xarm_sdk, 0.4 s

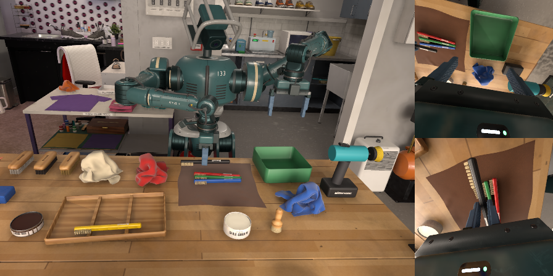R 452 -7 91, 1 0 -100, -100 3 -1, 16. L 393 282 265, 0 0 -100, 0 100 0, 110. Base. Camera 1350 -55 604, -90 5 -43, 3 100 6
right.set_servo_cartesian([451.6, -6.6, 90.7, -179.7, -0.2, -91.4])
right.set_gripper_position(123)
left.set_servo_cartesian([392.5, 282.2, 265.3, 180.0, 0.0, 180.0])
left.set_gripper_position(850)
base.move(0.0, 0.0, 0.0)

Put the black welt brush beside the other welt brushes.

right.set_servo_cartesian([435.1, 24.2, 70.3, -180.0, 0.0, -91.8])
right.set_gripper_position(54)
left.set_servo_cartesian([392.7, 282.3, 264.9, 180.0, 0.0, 180.0])
base.move(0.0, -0.2, 0.0)
